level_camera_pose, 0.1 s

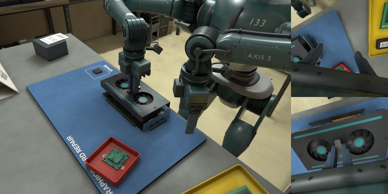R -18 451 608, 0 100 0, 65 0 -76, 13. L 130 403 422, 0 100 -1, 4 -1 -100, 84. Base. Camera 544, 3 63 78, 100 -5 0
R495613402500600500565500424013 L532601356500600499504499400084 B500500500

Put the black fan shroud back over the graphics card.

R495616402500600501565500424000
